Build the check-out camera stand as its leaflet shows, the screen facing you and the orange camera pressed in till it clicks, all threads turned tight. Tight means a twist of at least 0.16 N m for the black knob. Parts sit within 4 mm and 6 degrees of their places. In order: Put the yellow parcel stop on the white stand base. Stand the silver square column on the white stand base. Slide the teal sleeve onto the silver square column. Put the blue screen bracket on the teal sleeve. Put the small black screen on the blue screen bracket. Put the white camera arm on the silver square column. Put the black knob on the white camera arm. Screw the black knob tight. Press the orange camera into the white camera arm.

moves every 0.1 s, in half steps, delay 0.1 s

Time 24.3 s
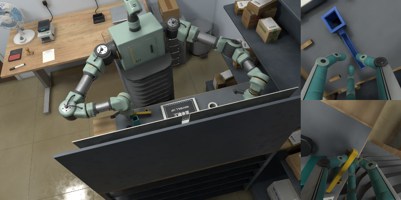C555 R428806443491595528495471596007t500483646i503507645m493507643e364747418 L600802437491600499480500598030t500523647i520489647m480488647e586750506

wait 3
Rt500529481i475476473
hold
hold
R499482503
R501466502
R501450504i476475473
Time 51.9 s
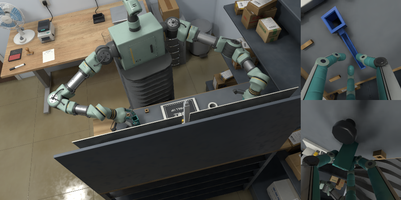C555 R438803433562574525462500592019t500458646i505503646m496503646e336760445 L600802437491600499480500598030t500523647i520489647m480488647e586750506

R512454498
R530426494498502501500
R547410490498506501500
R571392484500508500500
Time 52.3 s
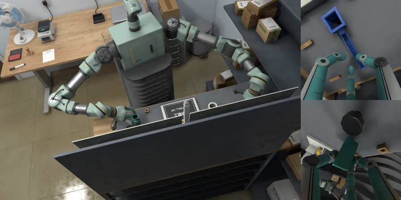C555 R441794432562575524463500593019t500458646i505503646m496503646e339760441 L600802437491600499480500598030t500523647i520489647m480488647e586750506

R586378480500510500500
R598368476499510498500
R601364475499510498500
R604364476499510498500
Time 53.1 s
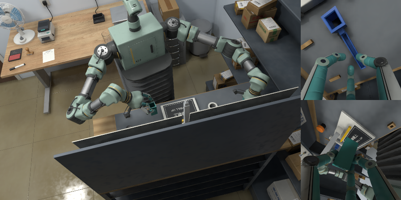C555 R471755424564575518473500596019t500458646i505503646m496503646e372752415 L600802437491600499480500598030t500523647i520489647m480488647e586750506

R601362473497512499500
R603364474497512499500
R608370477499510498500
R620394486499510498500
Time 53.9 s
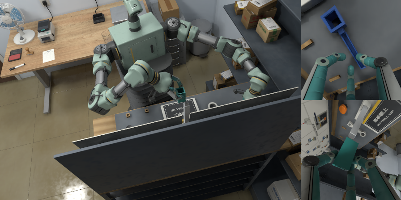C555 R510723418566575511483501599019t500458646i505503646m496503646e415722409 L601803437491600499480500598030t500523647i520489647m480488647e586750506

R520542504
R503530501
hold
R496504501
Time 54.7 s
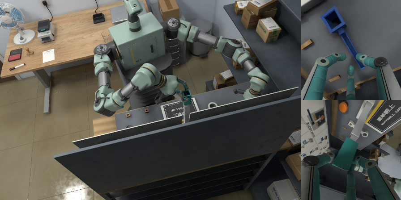C555 R513729418566574510484501599019t500458646i505503646m496503646e418727408 L601802437491600499480500598030t500523647i520489647m480488647e586750506

hold
R492496501
hold
hold
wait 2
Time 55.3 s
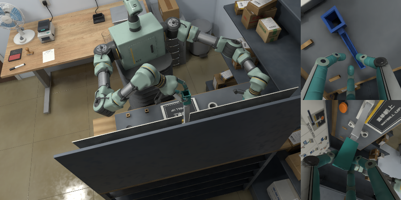C555 R512729418566574510484501599019t500458646i505503646m496503646e417727408 L601802437491600499480500598030t500523647i520489647m480488647e586750506

R497508503500498500500
R497518503
R497526503500496500500
R497528503500496500500
R497526503
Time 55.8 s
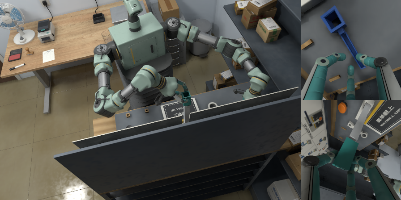C555 R512732418566574511483501599019t500458646i505503646m496503646e417730408 L601802437491600499480500598030t500523647i520489647m480488647e586750506

R497524503
R498524501
R498528501
R496544501
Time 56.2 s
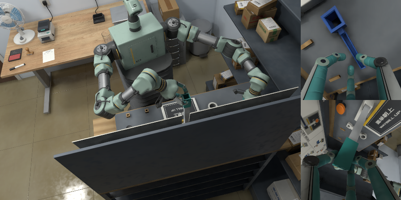C555 R512736418566574511482501598019t500458646i505503646m496503646e416732408 L601802437491600499480500598030t500523647i520489647m480488647e586750506

R496562501
R496580501
R496590501
R496596501
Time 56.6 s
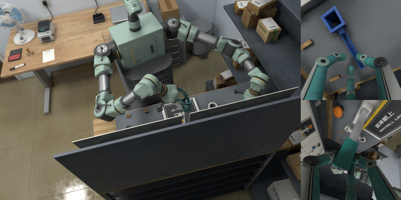C555 R512748418566574511482501598019t500458646i505503646m496503646e414742408 L601802437491600499480500598030t500523647i520489647m480488647e586750506

R497598503
R497598503
R497598503
R496598501
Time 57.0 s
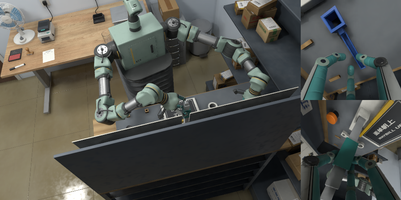C555 R512765418566574511482501598019t500458646i505503646m496503646e411753410 L601802437491600499480500598030t500523647i520489647m480488647e586750506

R496598501
R496594501
R496586501
R496566501
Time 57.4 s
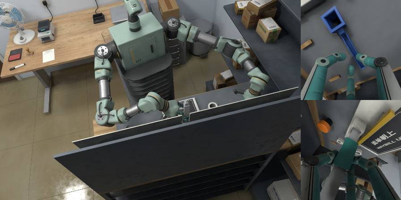C555 R512779418566574512482501598019t500458646i505503646m496503646e409761412 L601802437491600499480500598030t500523647i520489647m480488647e586750506

R496548501
R496532501
R496522501
R496512501e505516507
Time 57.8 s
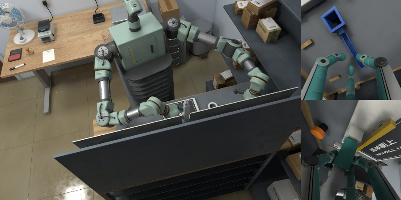C555 R512787418566574511482501598019t500458646i505503646m496503646e407767414 L601802437491600499480500598030t500523647i520489647m480488647e586750506

hold
hold
hold
hold
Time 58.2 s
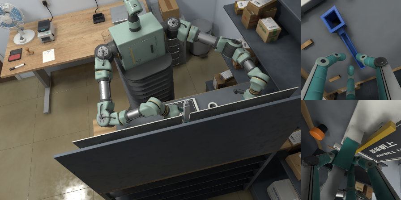C555 R512788418566574511482501598019t500458646i505503646m495503646e407769415 L601802437491600499480500598030t500523647i520489647m480488647e586750506

Rt500484500i499499496m503498495
Rt500473498i508504500m492504500
R498500501t500473498
R498498501t500480498i509507502m492506501
Rt500499501i510507502m490506501
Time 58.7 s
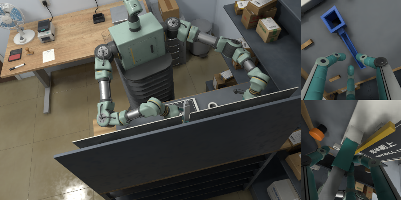C555 R512789418566574511482501598045t500433645i511506645m489506645e407769415 L601802437491600499480500598030t500523647i520489647m480488647e586750506

Rt500507502i509506501m490506501
Rt500509502
hold
hold
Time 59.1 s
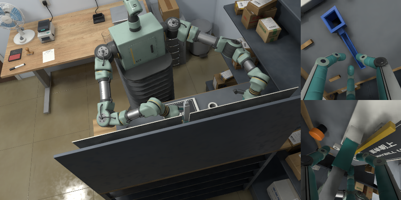C555 R512789418566574511482501598058t500437647i521512646m479512646e407769415 L601802437491600499480500598030t500523647i520489647m480488647e586750506

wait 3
R498496501
hold
hold
Lt500518500i501499500m499499500
R499498503 Lt500519501
Lt500520500i501499500
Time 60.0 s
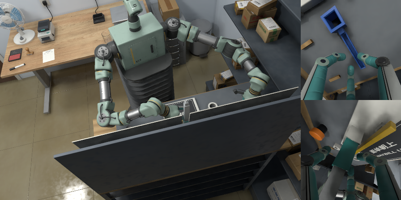C555 R512789418566574511482501598058t500438647i521512647m478512647e407769415 L601802437491600499480500598037t500532647i520489647m479488647e586750506

Lt500516499
hold
hold
hold
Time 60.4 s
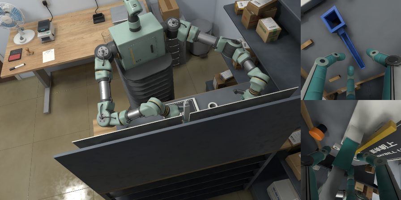C555 R513789418566574511482501598058t500438647i521512647m478512647e408769415 L601802437491600499480500598051t500551647i521488647m479487647e586750506

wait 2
R483480500t500513500i505503500m496503500 L494508502t500495500i495503500m504503500
R465464495499500503500t500517500 L494520502499500498500
R430454488498500505500i504502500 L492530503t500495500i495503500m504503500
R402456481495500510500t500512500m498501500 L494534502t500495500i495503500m505503500
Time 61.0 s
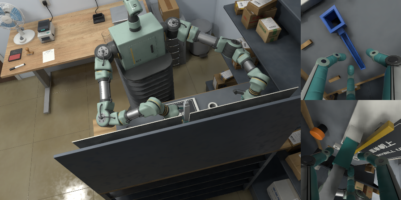C555 R511787418566574511482501598056t500449647i525514647m476514647e406768414 L600804437491600499480500598045t500549646i518490647m481489647e586751506

R376470467493500517500t500512500 L494532502t500495500i495503500m505503500
R363484453491500522500t500512500 L496526501t500495500i495503500m505503500
R359496437490500527500t500503499i496498499m503498499 L496518501t500495500i495503499m505503499
R360502428491500529500t500510496i485492494m515492494 Lt500495500i495503499m505503499
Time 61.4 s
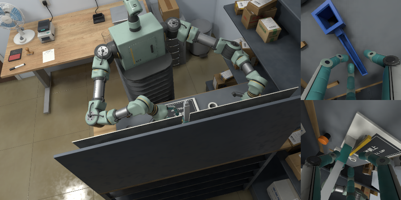C555 R494782413560580508482503598048t500464647i526515647m474515647e393760412 L600809437492600498480500598033t500543646i513493647m486492647e585754506

R361504424491500529500t500503499i498499499m502499499 Lt500495500i495503500m505502500
R361506424492500530500t500511498i491495497m509495497 Lt500495500i496502500m504502500
R361510424489502529500t500500502i508505503m492505503 Lt500495500i496502500m504502500
R365512422489500529500 Lt500495500i496502500m504503500
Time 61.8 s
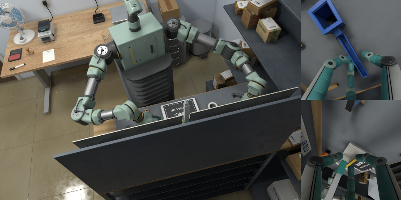C555 R471783401547588504482506598032t500471645i519511644m481511644e378751413 L600811437492600498480500598020t500537646i507496647m492495647e585755506

R376518425490500527500 Lt500495500m504502500
R393522429491500524500i504502501m496502501 Lt500495500
R419524444494500519500 Lt500495500
R442520457496500514500 Lt500495500
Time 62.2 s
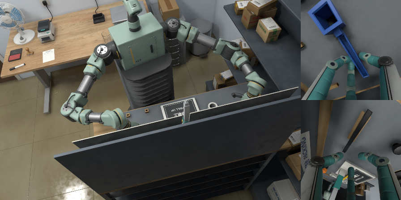C555 R450786388533594499481508598042t500470646i525515646m475515646e367745416 L600811437492600498480500598014t500531646i506497648m493497648e585755506

R468512475 Lt500499500
Lt500489496i483509489m517509489
R495500498 Lt500479490i471516476m529516476
R498498501498502501500 Lt500471485i464520464m536520465
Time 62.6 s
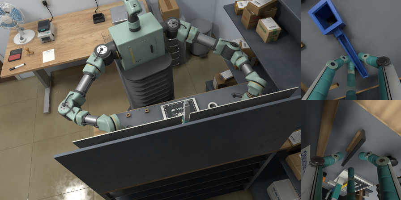C555 R443789382528596498480508598043t500470646i526515646m474515647e365744417 L600811437492600498480500598011t500528646i506498648m494497648e585755506

hold
hold
hold
L492476501500506500500
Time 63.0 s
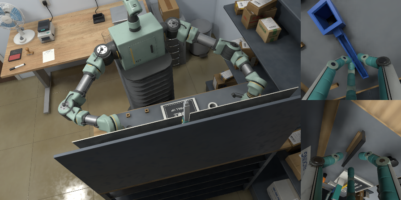C555 R443789382527596497481509598043t500470646i526515646m474515647e365744417 L600811437492600498480500598008t500526645i505499647m495499647e585755506

L483456500498512501500
L466432493497528499500
L450418490497544497500
L431408484496560495500
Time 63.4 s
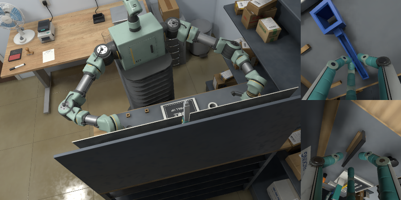C555 R443789382527596497481509598043t500470646i526515646m474515647e365744417 L597804436492600498489501599008t500526645i505499647m495499647e586751506

L417404480496572495500
L407402477496580495500
L403402477499584496500
L403400477499584496500
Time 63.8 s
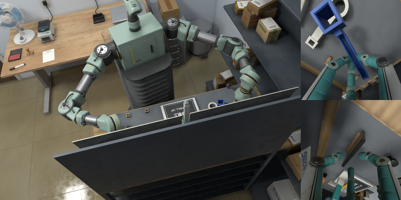C555 R443789382527596497481509598043t500470646i526515646m474515647e365744417 L586791433494600498522503597008t500526645i505499647m495499647e586744504

L403400477499584496500
L405400476499584496500
L405400476499584496500
L405400476499584496500
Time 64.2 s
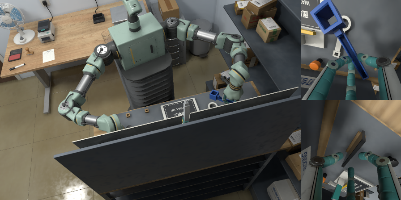C555 R443789382527596497481509598043t500470646i526515646m474515647e365744417 L571776429497600500564502576008t500526645i505499647m495499647e584733498

L403400477499584498500
L403402477501584497500
L403404477501584497500
L403404477501584496500
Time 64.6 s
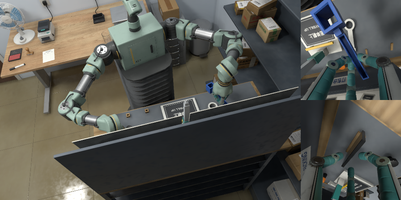C555 R443789382527596497481509598043t500470646i526515646m474515647e365744417 L554758424499600501594501533008t500526645i505499647m495499647e575716488

L401404477501584497500
L401404477501584497500
L399408478503584497500
L399412478503584497500
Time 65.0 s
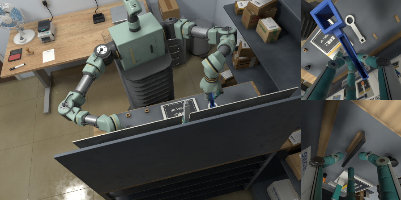C555 R443789382527596497481509598043t500470646i526515646m474515647e365744417 L540745421501600502600499493008t500526645i505499647m495499647e567706482

L397416477503584497500
L393426480503584497500
L390438481503584497500
L386456483506584498500
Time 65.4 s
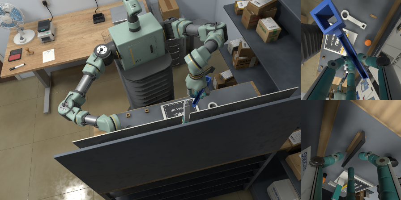C555 R443789382527596497481509598043t500470646i526515646m474515647e365744417 L523732416504600502585498448008t500526645i505499647m495499647e552693476

L384472483506584498500e394476459
L383490486506584498500
L383506488506582498500
L400526493504568499500
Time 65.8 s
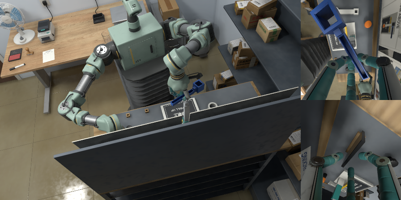C555 R442789382527596497481509598043t500470646i526515646m474515647e365744417 L504726413507600503553499415008t500526645i505499647m495499647e536687470

L424540495504550499500
L456548501502530499500
L482546502
L497534503
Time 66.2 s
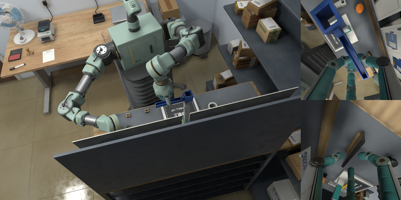C555 R442789382527596497481509598043t500470646i526515646m474515647e365744417 L490732411509600504522502403008t500526645i505499647m495499647e527689465

hold
hold
L499498504
hold
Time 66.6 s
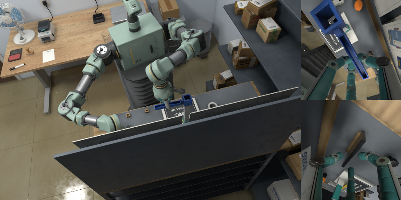C555 R443789382527596497481509598043t500470646i526515646m474515647e365744417 L490736411509600503520502402008t500526645i505499647m495499647e528692464

hold
hold
hold
L505498507
L505498507
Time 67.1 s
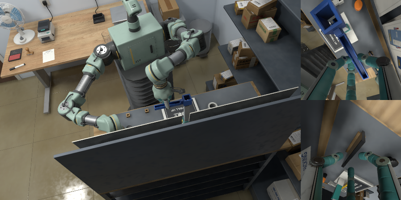C555 R443789382527596497481509598043t500470646i526515646m474515647e365744417 L490736411509600503520502402008t500526645i505499647m495499647e528692464

L505498507
hold
hold
hold
L499508504501500497500
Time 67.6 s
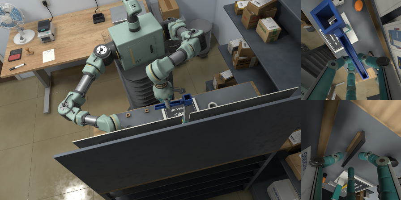C555 R443789382527596497481509598043t500470646i526515646m474515647e365744417 L490736412509600503520502402008t500526645i505499647m495499647e528692464

L497518503502500495500
L497526503504500492500
L497528503504500492500
L497526503
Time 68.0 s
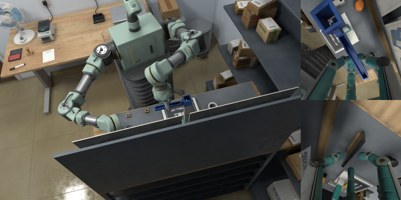C555 R443789382527596497481509598043t500470646i526515646m474515647e365744417 L490740411512599505520503402008t500526645i505499647m495499647e527693463

L499526504
L499524504
L501526504
L501540504
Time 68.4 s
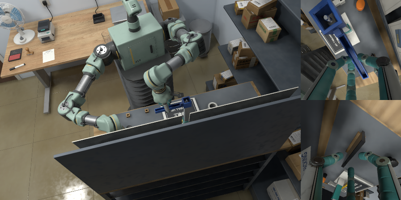C555 R442789382527596497481509598043t500470646i526515646m474515647e365744417 L489744411513599506520503402008t500526645i505499647m495499647e527695462

L501558504
L501576504
L501588504e515572478
L501594504
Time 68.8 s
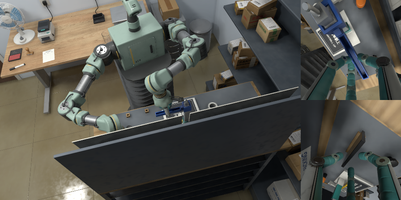C555 R443789382527596497481509598043t500470646i526515646m474515647e365744417 L489754411513599506520503402008t500526645i505499647m495499647e529700460

L501596504
L501592504
L501584504
L500566506
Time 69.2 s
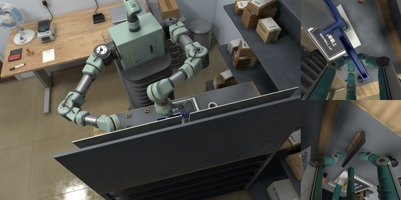C555 R443789382527596497481509598043t500470646i526515646m474515647e365744417 L489771411513599506520503402008t500526645i505499647m495499647e533715457

L499548504
L501532504
L501522504
L501512504
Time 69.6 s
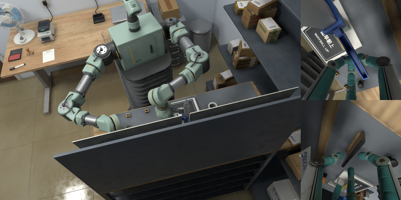C555 R443789382527596497481509598043t500470646i526515646m474515647e365744417 L489778411513599506520503402008t500526645i505499647m495499647e534720457

hold
L501500504
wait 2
Lt500512500i495502494m505501495
Lt500527503i507494500m493495500
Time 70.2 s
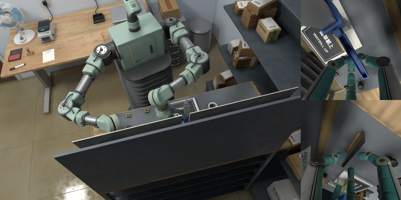C555 R442789382527596497481509598043t500470646i526515646m474515647e365744417 L489779412513599506520503402008t500526645i505499647m495499647e534720456

Lt500527502i507494500m493494500
Lt500528500i507493500m493494500
Lt500516498i508495500m492494500
Lt500506499i509494501m491494501
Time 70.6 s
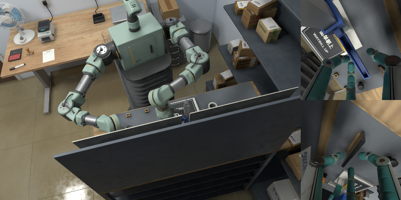C555 R443789382527596497481509598043t500470646i526515646m474515647e365744417 L489779412513599506520503402037t500555648i511494646m489494646e534720456

Lt500499500i509495501m492495501
hold
hold
hold
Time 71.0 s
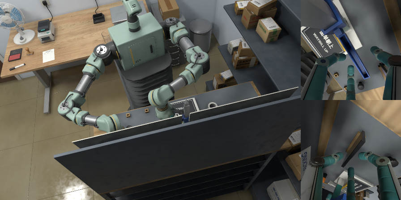C555 R443789382527596497481509598043t500470646i526515646m474515647e365744417 L489779412513599506520503402055t500561647i520488647m480488647e534720456

hold
R503514503 L496478506500498500500
R505530502 L490456514498494501500m499500500
R507544502 L478438540496480501500
R505542502 L472438571494464502500
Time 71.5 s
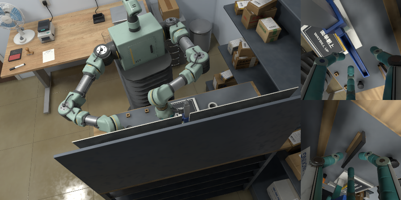C555 R443791382527596497481509598043t500470646i526515646m474515647e365745417 L489777412513599506521503402057t500560647i522488647m479488647e533719457

R503530503 L493460602492448503500
L529488619491436503500e585532532
L574518614491432503500e614558547
L608538598492432503500e625572560
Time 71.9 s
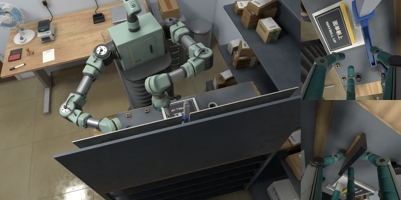C555 R443797382527596497481509598043t500470646i526515646m474515647e366748417 L488770427510599504548498412057t500560647i522488647m478488647e545719462

L629550567493434505500e628570576
L640558542495436504500e621568585
L642564518495438504500
L645566502495438504500
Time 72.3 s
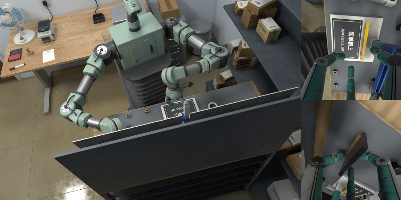C555 R444797382527596497481509598043t500470646i526515646m474515647e366748417 L505777437507600502574497433057t500560647i522488647m478488647e561728471

R499496503500498500500 L644566488495440504500
L643568478495438504500
L637570463495438504500
L631570450495438504500
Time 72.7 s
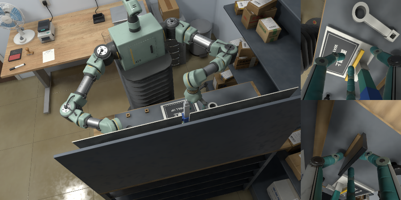C555 R443797382527596497480509598043t500470646i526515646m474515647e366748417 L528788436503600502592498461057t500560647i522488647m478488647e575738485

L617564440497442503500
L600558440497446503500
L576544450498458501500
L553532463498468501500
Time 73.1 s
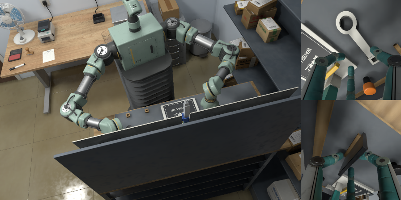C555 R443797382527596497480508598043t500470646i526515646m474515647e366748417 L549800426500600501600500498057t500560647i522488647m478488647e578746490

L531518479
hold
L504500499497498499500
hold
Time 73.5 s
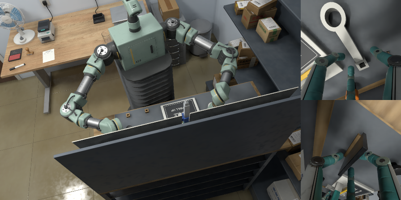C555 R443797382527596497480508598043t500470646i526515646m474515647e366748417 L555803422500600501600500508057t500560647i522488647m478488647e577748489

hold
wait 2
R501496504
R503496503 L498498501
hold
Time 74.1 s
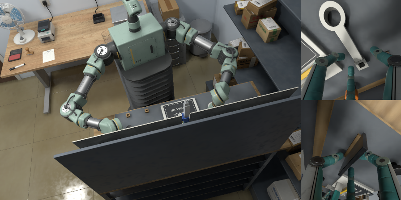C555 R443797382527596497480508598043t500470646i526515646m474515647e366748417 L555803422500600500600500508057t500560647i522488647m478488647e577748489

R503498503
hold
L499496503
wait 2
Rt500505500i496497500m504497500
